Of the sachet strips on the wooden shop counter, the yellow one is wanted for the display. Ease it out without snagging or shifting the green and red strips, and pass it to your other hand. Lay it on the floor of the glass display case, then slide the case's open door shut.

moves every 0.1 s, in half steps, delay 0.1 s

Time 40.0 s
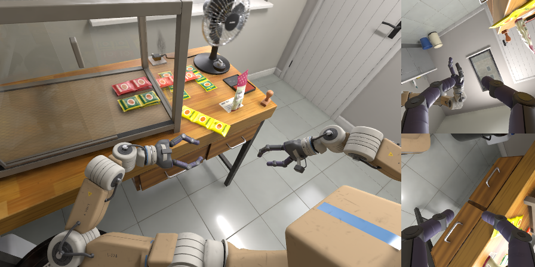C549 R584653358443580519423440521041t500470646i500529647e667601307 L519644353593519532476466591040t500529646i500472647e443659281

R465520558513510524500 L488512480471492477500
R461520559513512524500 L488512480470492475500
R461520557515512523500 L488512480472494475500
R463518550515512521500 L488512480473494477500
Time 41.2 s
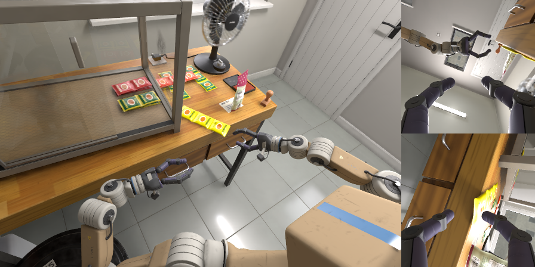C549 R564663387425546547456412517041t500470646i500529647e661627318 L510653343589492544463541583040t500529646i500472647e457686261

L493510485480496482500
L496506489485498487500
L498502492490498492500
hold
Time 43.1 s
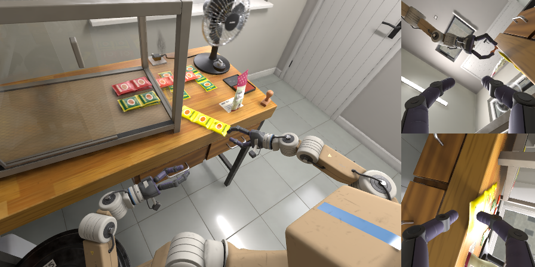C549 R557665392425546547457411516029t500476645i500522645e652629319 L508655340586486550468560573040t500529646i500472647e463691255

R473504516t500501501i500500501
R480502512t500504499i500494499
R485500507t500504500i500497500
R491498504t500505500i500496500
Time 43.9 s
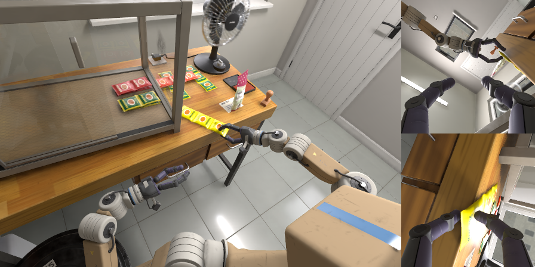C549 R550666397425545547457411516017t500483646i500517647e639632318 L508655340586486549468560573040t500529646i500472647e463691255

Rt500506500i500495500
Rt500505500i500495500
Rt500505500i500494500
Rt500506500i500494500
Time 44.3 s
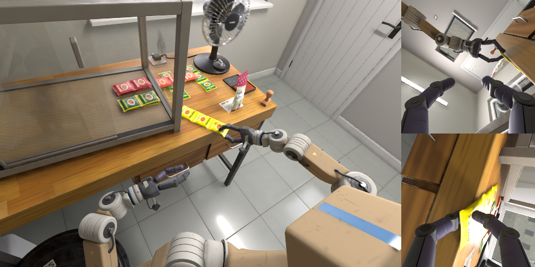C549 R550666397425545548457411516007t500489646i500513647e639632318 L508655340586486549468560573040t500529646i500472647e463691255

Ri500493499
Rt500506500i500492499
Rt500507499i500491498
Ri500493498
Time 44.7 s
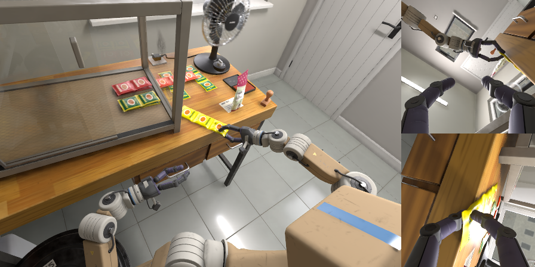C549 R550666397425545548457411516001t500494647i500511649e639632318 L508655340586486549468560573040t500529646i500472647e463691255

Rt500508496i500486494
R505496495t500512494i500478490
R509494492t500516492i500472486
R518492488t500516492i500473486
R526488487
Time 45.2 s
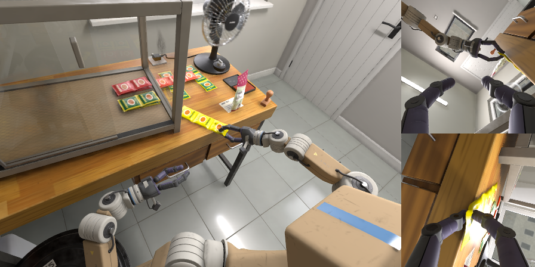C549 R550666396425545548457411516000t500495647i500512649e640631319 L508656340586486549468560573040t500529646i500472647e463691255

R529482484
R529474482
R525464485
R522454487
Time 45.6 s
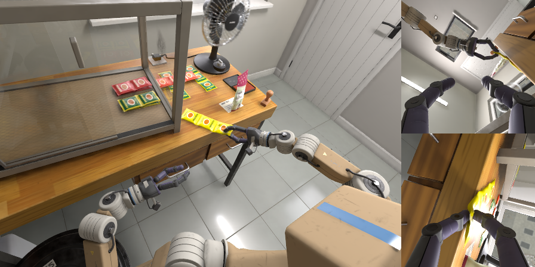C549 R556663394425545548457411516000t500496646i500512649e648629319 L508655340586486549468560573040t500529646i500472647e463691255

R516444490e507462493
R511438492
R509438492
R507446494
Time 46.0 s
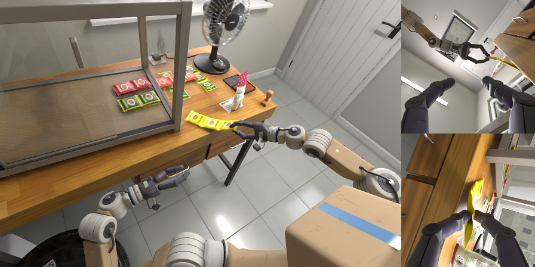C549 R559653392425545548457411516000t500496646i500512649e652622318 L508656340586486549468560573040t500529646i500472647e463691255

R507460496
R505474495
hold
R502494498
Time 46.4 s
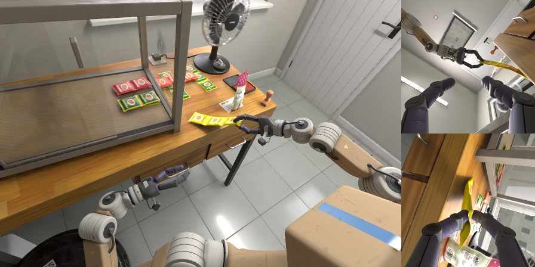C549 R560644391425545548457411516000t500495647i500511648e651617316 L508655340586486549468560573040t500529646i500472647e463691255

hold
hold
hold
Ri500475488
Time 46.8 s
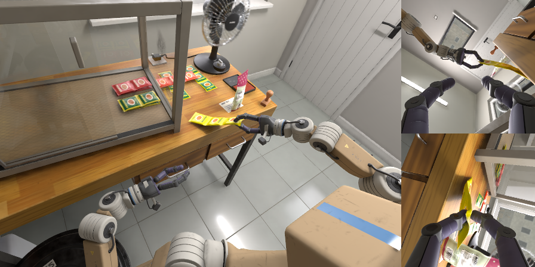C549 R560644392425546548457411516000t500494648i500510648e651617316 L508655340586486549468560573040t500529646i500472647e463691255

hold
hold
hold
hold
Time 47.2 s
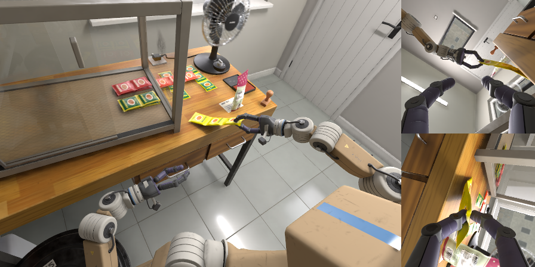C549 R560644392425545548457411516000t500494648i500510648e651617316 L508655340586486549468560573040t500529646i500472647e463691255

hold
hold
hold
hold
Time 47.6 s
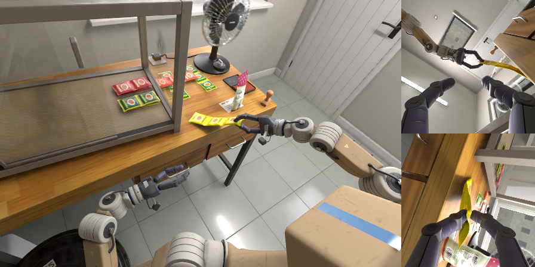C549 R560644392425545548457411516000t500494648i500510648e651617316 L508655340586486549468560573040t500529646i500472647e463691255

hold
hold
hold
hold
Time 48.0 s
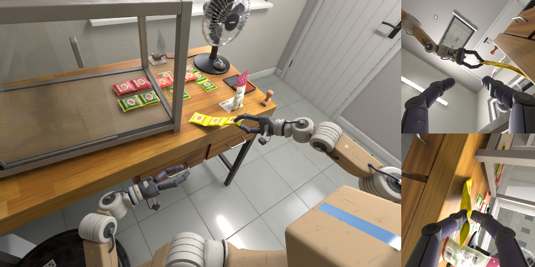C549 R560644392425545548457411516000t500494648i500510648e651617316 L508655340586486549468560573040t500529646i500472647e463691255

hold
hold
hold
hold
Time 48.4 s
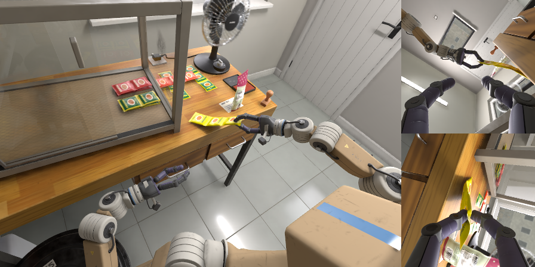C549 R560644392425545548457411516000t500494648i500510648e651617316 L508655340586486549468560573040t500529646i500472647e463691255

hold
hold
hold
hold
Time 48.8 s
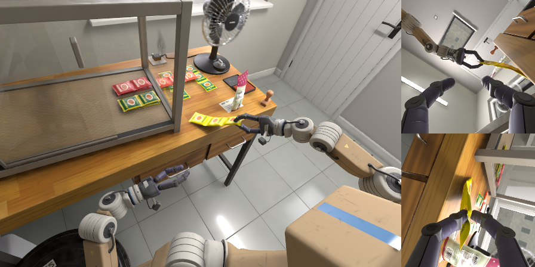C549 R560644392425545548457411516000t500494648i500510648e651617316 L508655340586486549468560573040t500529646i500472647e463691255

hold
hold
hold
hold
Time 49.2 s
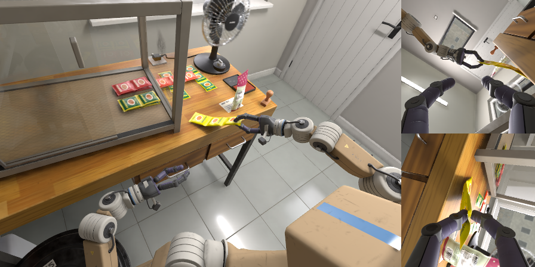C549 R560644392425545548457411516000t500494648i500510648e651617316 L508655340586486549468560573040t500529646i500472647e463691255

hold
hold
hold
hold
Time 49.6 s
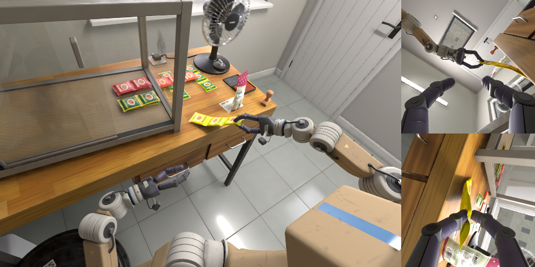C549 R560644392425545548457411516000t500494648i500510648e651617316 L508655340586486549468560573040t500529646i500472647e463691255

hold
hold
hold
hold
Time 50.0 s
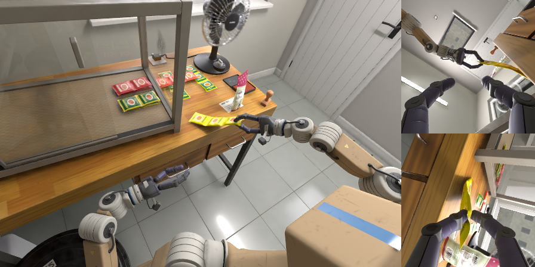C549 R560644392425545548457411516000t500494648i500510648e651617316 L508655340586486549468560573040t500529646i500472647e463691255

R501490496 L501492496e496490499
R501480496e494496501 L501482496e495480497
R503470495e493492504 L502472498e496470499
R504466497e490484502 L502464498e496464501
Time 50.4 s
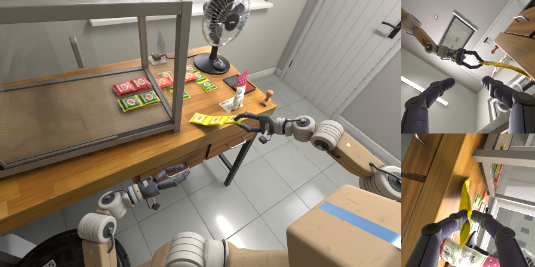C549 R560641391425545548457411516000t500494648i500510648e651616316 L508653339586486549468560573040t500529646i500472647e462689255

R502456498e488474500 L502454498e494458501
R501446496e485468499 L502446498e495456503
R503442495e485462497 L502442498e493454506
R504448497e487462497 L502448498e495456503
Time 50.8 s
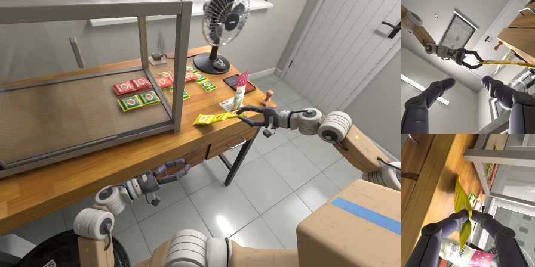C549 R560632391425545548457411516000t500494648i500510648e650611316 L508644340586486549468560573040t500529646i500472647e461681255

R502456498e487464499 L502456498e496458503
R501456496e489464498 L502456498e498458500
R501458496e491464498 L502458498e498458500
R501456496e489464498 L502456498e498458500
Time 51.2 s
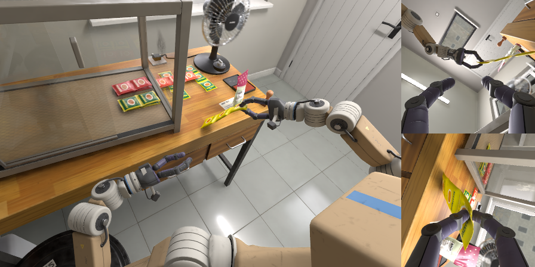C549 R560622391425545548457411516000t500494647i500510648e648603316 L508634340586486550468560573040t500529646i500472647e461671255

R502458498e489464498 L502458498e498456500
R504456497e489462498 L503456495e498454500
R504452497e489460498 L503452495e498454500
R503454495e489460498 L502452498e496454503
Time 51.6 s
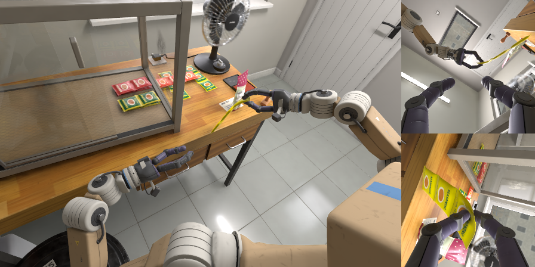C549 R560613392425545548457411516000t500495647i500511649e647595315 L508625340586486549468560573040t500529646i500472647e461662255

R501452496e489458498 L502452498e496454503
R501454496e489458498 L502452498e496454501
R501454496e489460498 L502454498e496454501
R504454497e489460498 L502454498e496456501
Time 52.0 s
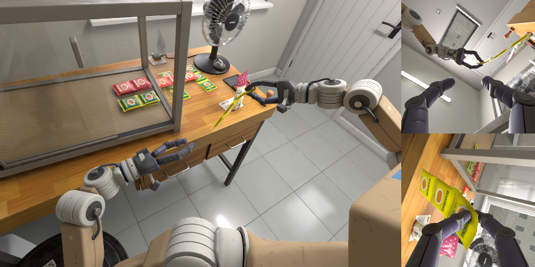C549 R560604391425545548457411516000t500496646i500511649e645586315 L508616340586486549468560573040t500529646i500472647e460652255

R504456497i500473486e489460498 L504454497e498458502
R503458495e489462498 L504456497e498458502
R501456496e489460498 L502454498e498456502
R503454495e489460498 L501454496e496454501
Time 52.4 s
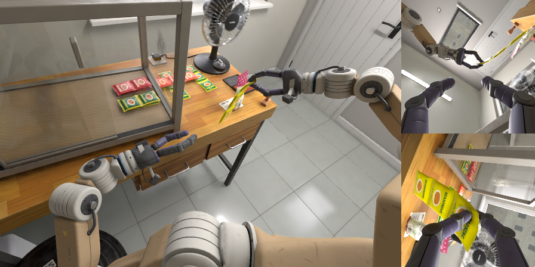C549 R560595392425545548457411516000t500496646i500512649e644578314 L508607340586486549468560573040t500529646i500472647e460643255

R503456495e489462498 L501456496e498456500
R503458495e492462500 L502458498e498456500
R503464495e494466499 L502464498e500456500
R503472495e494476501 L504472497e500464498
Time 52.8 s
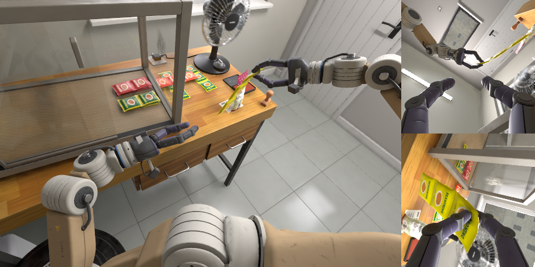C549 R560586392425545548457411516000t500496646i500511649e643570314 L508598340586486549468560573040t500529646i500472647e460634254

R501482496 L504482497e498478500
L502490498e496490503
hold
R503496495
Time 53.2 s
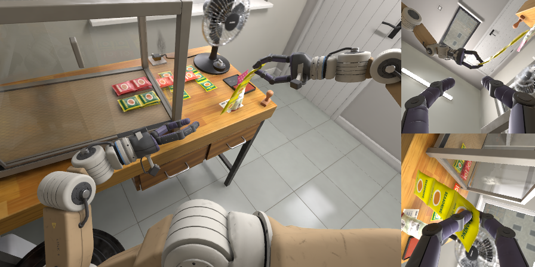C549 R560584392425546548457411516000t500498646i500513650e643566314 L508596340586486549468560573040t500529646i500472647e460629253

hold
Rt500512494i500471485
hold
hold
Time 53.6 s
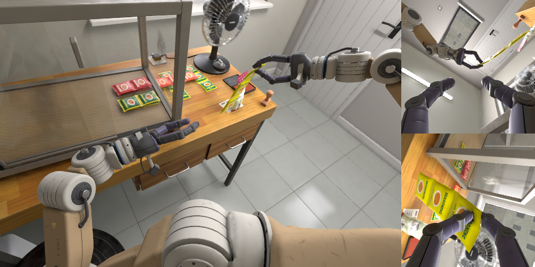C549 R560584392425545548457411516000t500499645i500514651e643566314 L508596340586486549468560573040t500529646i500472647e460629253

hold
hold
hold
hold
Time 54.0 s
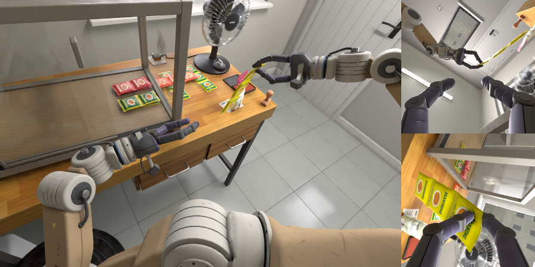C549 R560584392425545548457411516000t500501644i500515651e643566314 L508596340586486549468560573040t500529646i500472647e460629253

hold
Rt500508497
hold
hold
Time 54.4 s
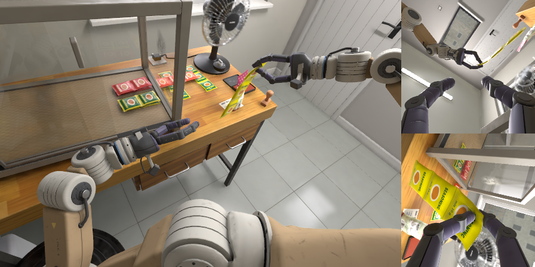C549 R560584392425545548457411516000t500502643i500517651e643566314 L508596340586486549468560573040t500529646i500472647e460629253

hold
hold
hold
hold
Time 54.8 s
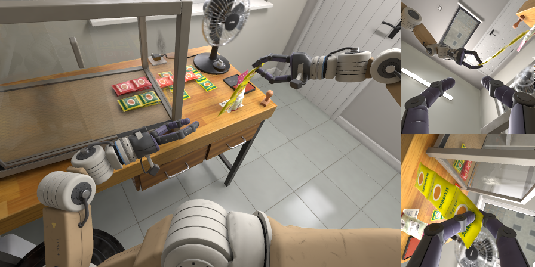C549 R560584392425546548457411516000t500502643i500517651e643566314 L508596340586486549468560573040t500529646i500472647e460629253

Rt500508496
hold
Ri500468484
Rt500512494
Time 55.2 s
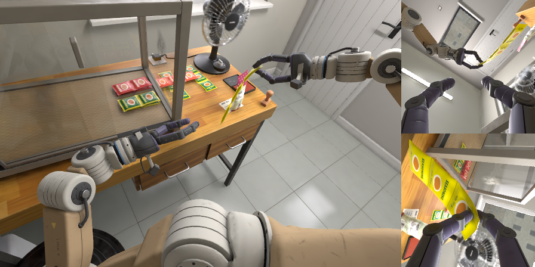C549 R560584392425545548457411516000t500498645i500513650e643566314 L508596340586486549468560573040t500529646i500472647e460629253

hold
hold
hold
hold
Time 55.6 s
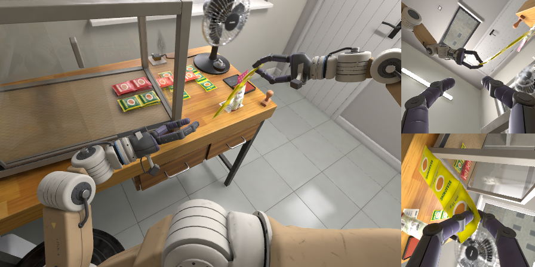C549 R560584392425546548457411516000t500500644i500515651e643566314 L508596340586486549468560573040t500529646i500472647e460629253

hold
hold
hold
hold
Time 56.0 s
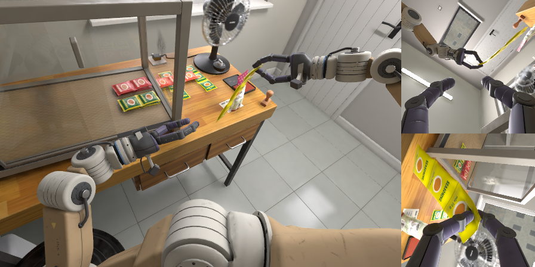C549 R560584392425546548457411516000t500500644i500515651e643566314 L508596340586486549468560573040t500529646i500472647e460629253

hold
hold
Rt500509496
hold
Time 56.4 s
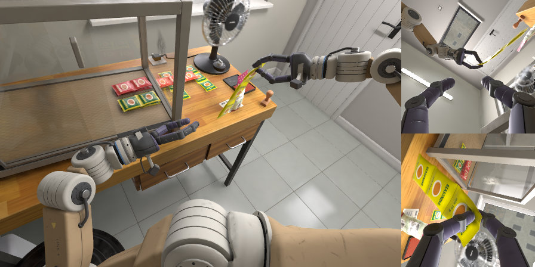C549 R560584392425546548457411516000t500502643i500516651e643566314 L508596340586486549468560573040t500529646i500472647e460629253

hold
hold
hold
hold
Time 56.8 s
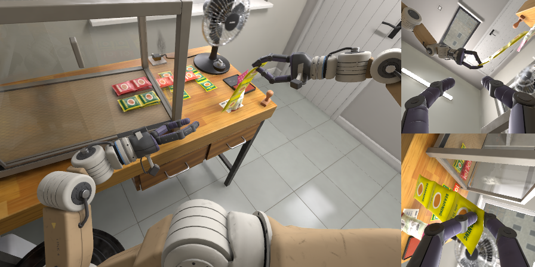C549 R560584392425546548457411516000t500506640i500518652e643566314 L508596340586486549468560573040t500529646i500472647e460629253

Rt500502501
hold
Rt500501501i500463482
Rt500504500i500463482
